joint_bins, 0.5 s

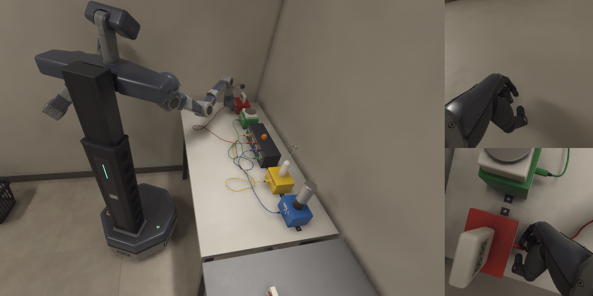R joints 26 62 -18 40 8 -84 159, 684 -455 47, 77 -9 -63, -63 -23 -74, 11, tips 15 30 105, 17 68 109, 6 43 67, -10 42 59, -22 40 53. L joints 97 45 -81 134 -18 -22 64, 476 288 384, 99 0 -17, -17 0 -99, 12, tips 17 -28 107, 17 -67 108, 6 -43 74, -10 -40 66, -22 -39 59. Torso joints 574. Base. Camera -741 -603 872, 74 9 -66, 23 -96 14

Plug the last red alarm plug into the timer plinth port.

123 119 120 199 130 66 150 33 129 127 128 128 128 128 128 129 132 128 127 132 128 128 131 128 128 128 128 128 128 128 31 128 128 128 128 128 128 128 128 128 128 128 128 128 128 128 128 128 128 128
